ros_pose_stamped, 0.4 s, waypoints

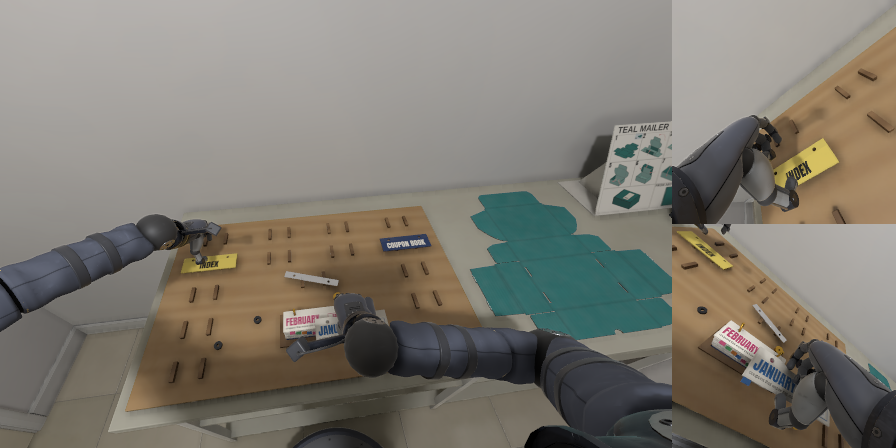R 355 -59 970, 0 0 -100, 100 0 0, 24, tips 16 20 106, 16 74 107, 6 43 69, -10 41 61, -21 39 56. L 637 283 942, 0 0 -100, -100 0 0, 37, tips 15 -11 113, 15 -83 114, 6 -43 74, -10 -41 66, -22 -39 59. Base. Camera 129 -10 1550, 67 -9 -73, -13 -99 0
right_pose: {position: {x: 0.3553, y: -0.0594, z: 0.9699}, orientation: {x: -0.707, y: -0.707, z: 0.001, w: 0.000}}
right_gripper: {position: 0.0240}
right_thumb: {thumb_x: 0.0161, thumb_y: 0.0196, thumb_z: 0.1064}
right_index: {index_x: 0.0165, index_y: 0.0738, index_z: 0.1071}
right_middle: {middle_x: 0.0064, middle_y: 0.0434, middle_z: 0.0694}
right_ring: {ring_x: -0.0102, ring_y: 0.0411, ring_z: 0.0613}
right_little: {little_x: -0.0215, little_y: 0.0395, little_z: 0.0557}
left_pose: {position: {x: 0.6372, y: 0.2825, z: 0.9425}, orientation: {x: 0.706, y: -0.709, z: 0.002, w: 0.001}}
left_gripper: {position: 0.0371}
left_thumb: {thumb_x: 0.0150, thumb_y: -0.0109, thumb_z: 0.1127}
left_index: {index_x: 0.0150, index_y: -0.0827, index_z: 0.1140}
left_middle: {middle_x: 0.0064, middle_y: -0.0433, middle_z: 0.0744}
left_ring: {ring_x: -0.0096, ring_y: -0.0406, ring_z: 0.0656}
left_little: {little_x: -0.0216, little_y: -0.0392, little_z: 0.0590}
base: {forward: 0.0000, left: 0.0000, turn_left: 0.000}

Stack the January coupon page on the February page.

right_pose: {position: {x: 0.3802, y: -0.0207, z: 0.9599}, orientation: {x: -0.707, y: -0.707, z: -0.001, w: 0.007}}
right_gripper: {position: 0.0227}
right_thumb: {thumb_x: 0.0160, thumb_y: 0.0205, thumb_z: 0.1061}
right_index: {index_x: 0.0163, index_y: 0.0729, index_z: 0.1073}
right_middle: {middle_x: 0.0063, middle_y: 0.0433, middle_z: 0.0699}
right_ring: {ring_x: -0.0104, ring_y: 0.0413, ring_z: 0.0611}
right_little: {little_x: -0.0211, little_y: 0.0395, little_z: 0.0556}
left_pose: {position: {x: 0.6370, y: 0.2820, z: 0.9428}, orientation: {x: 0.706, y: -0.709, z: 0.002, w: 0.001}}
left_gripper: {position: 0.0372}
left_thumb: {thumb_x: 0.0149, thumb_y: -0.0107, thumb_z: 0.1127}
left_index: {index_x: 0.0152, index_y: -0.0827, index_z: 0.1146}
left_middle: {middle_x: 0.0064, middle_y: -0.0433, middle_z: 0.0737}
left_ring: {ring_x: -0.0097, ring_y: -0.0401, ring_z: 0.0650}
left_little: {little_x: -0.0213, little_y: -0.0392, little_z: 0.0584}
